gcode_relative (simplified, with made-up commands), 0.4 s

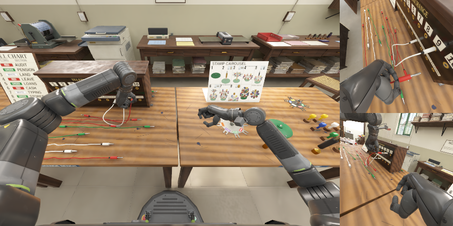R 450 -163 155, 1 52 -85, 77 53 34, 7, tips 18 31 106, 18 63 108, 7 44 74, -10 40 66, -21 39 60. L 555 212 179, 28 -32 -90, 13 -92 37, 0, tips 17 -37 107, 20 -52 108, 7 -45 63, -10 -43 56, -22 -42 51. Base. Head 0 46. Camera 83 -1 611, 68 0 -73, 0 -100 0

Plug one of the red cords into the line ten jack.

T1 G91 G1 X0.1 Y-0.2 Z-0.1 A0.0 B0.0 C0.0 S7.1
T2 G91 G1 X46.9 Y-0.7 Z-6.8
T2 M100 (thumb) 0.1 -2.0 -1.4
T2 M100 (index) 0.6 1.9 -1.4
